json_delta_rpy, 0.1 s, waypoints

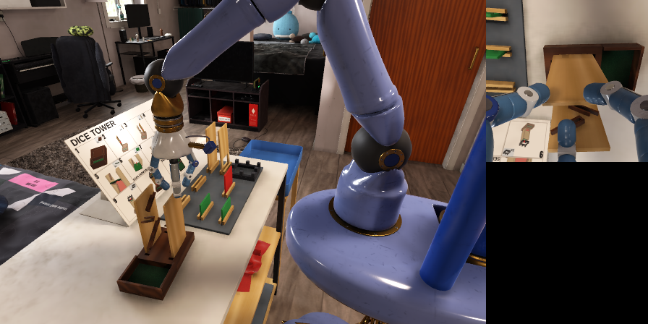R 489 113 211, 2 1 -100, 41 91 2, 36, tips 0 -26 146, 22 13 147, -22 13 147. Base. Camera 146 595 594, 30 -82 -49, -94 -34 0

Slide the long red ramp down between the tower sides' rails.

{"arm": {"position": {"x": -1.6, "y": -39.8, "z": 7.8}, "rotation": {"roll": 0.0, "pitch": 0.1, "yaw": 0.0}, "grip": 0.26, "thumb": {"thumb_x": 0.0, "thumb_y": -0.5, "thumb_z": 0.0}, "index": {"index_x": 1.1, "index_y": 0.2, "index_z": 0.0}, "middle": {"middle_x": -0.8, "middle_y": 0.3, "middle_z": 0.0}}}
